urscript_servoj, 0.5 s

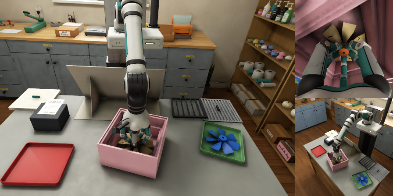R joints -1 61 70 0 49 -168, 719 12 62, -1 0 -100, -98 19 1, 25, tips 0 -21 145, 19 -6 146, 12 16 146, -12 17 146, -20 -6 146. Torso joints 804. Base. Camera 1216 -32 599, -82 13 -56, 13 99 5
servoj([-0.0156, 1.0608, 1.2221, 0.0036, 0.8638, -2.9404])
rq_move(215)
set_thumb([0.000, -0.021, 0.145])
set_index([0.019, -0.006, 0.146])
set_middle([0.012, 0.016, 0.146])
set_ring([-0.012, 0.017, 0.146])
set_little([-0.020, -0.006, 0.146])
set_torso([0.804])
set_base([0.000, 0.000, 0.0000])

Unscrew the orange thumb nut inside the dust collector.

servoj([-0.0162, 1.0545, 1.2307, 0.0005, 0.8528, -2.9014])
rq_move(211)
set_index([0.020, -0.006, 0.146])
set_middle([0.012, 0.017, 0.146])
set_ring([-0.012, 0.017, 0.147])
set_little([-0.020, -0.006, 0.145])
